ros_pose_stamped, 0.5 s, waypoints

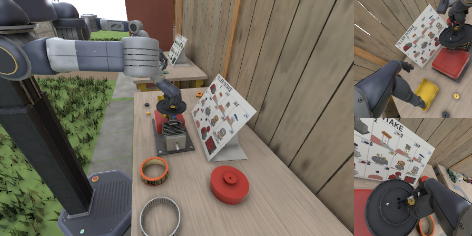R 505 -24 220, 0 1 -100, 83 -55 0, 15, tips 15 26 124, 15 68 125, 7 43 70, -10 40 62, -22 40 55. L 464 311 322, 0 0 -100, -91 42 0, 94, tips 15 7 124, 24 -102 125, 6 -101 125, -10 -40 66, -21 -39 59. Base. Camera 380 -688 606, 18 81 -56, 98 -21 1
right_pose: {position: {x: 0.5046, y: -0.0240, z: 0.2200}, orientation: {x: -0.881, y: -0.473, z: -0.004, w: 0.003}}
right_gripper: {position: 0.0146}
right_thumb: {thumb_x: 0.0149, thumb_y: 0.0261, thumb_z: 0.1244}
right_index: {index_x: 0.0152, index_y: 0.0681, index_z: 0.1253}
right_middle: {middle_x: 0.0067, middle_y: 0.0433, middle_z: 0.0702}
right_ring: {ring_x: -0.0096, ring_y: 0.0397, ring_z: 0.0622}
right_little: {little_x: -0.0217, little_y: 0.0401, little_z: 0.0550}
left_pose: {position: {x: 0.4639, y: 0.3115, z: 0.3222}, orientation: {x: -0.539, y: 0.842, z: 0.001, w: 0.002}}
left_gripper: {position: 0.0937}
left_thumb: {thumb_x: 0.0150, thumb_y: 0.0075, thumb_z: 0.1244}
left_index: {index_x: 0.0240, index_y: -0.1016, index_z: 0.1253}
left_middle: {middle_x: 0.0059, middle_y: -0.1009, middle_z: 0.1253}
left_ring: {ring_x: -0.0099, ring_y: -0.0402, ring_z: 0.0660}
left_little: {little_x: -0.0213, little_y: -0.0393, little_z: 0.0592}
base: {forward: 0.0000, left: 0.0000, turn_left: 0.000}

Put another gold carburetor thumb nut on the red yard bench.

right_pose: {position: {x: 0.5041, y: -0.0240, z: 0.2196}, orientation: {x: -0.870, y: -0.493, z: 0.000, w: 0.001}}
right_gripper: {position: 0.0000}
right_thumb: {thumb_x: 0.0167, thumb_y: 0.0413, thumb_z: 0.1204}
right_index: {index_x: 0.0171, index_y: 0.0532, index_z: 0.1217}
right_middle: {middle_x: 0.0067, middle_y: 0.0434, middle_z: 0.0713}
right_ring: {ring_x: -0.0096, ring_y: 0.0397, ring_z: 0.0627}
right_little: {little_x: -0.0211, little_y: 0.0393, little_z: 0.0561}
left_pose: {position: {x: 0.4637, y: 0.3109, z: 0.3222}, orientation: {x: -0.539, y: 0.842, z: 0.001, w: 0.001}}
left_gripper: {position: 0.0936}
left_thumb: {thumb_x: 0.0151, thumb_y: 0.0076, thumb_z: 0.1247}
left_index: {index_x: 0.0241, index_y: -0.1018, index_z: 0.1253}
left_middle: {middle_x: 0.0059, middle_y: -0.1011, middle_z: 0.1253}
left_ring: {ring_x: -0.0099, ring_y: -0.0402, ring_z: 0.0661}
left_little: {little_x: -0.0211, little_y: -0.0395, little_z: 0.0592}
base: {forward: -0.0001, left: 0.0000, turn_left: 0.000}
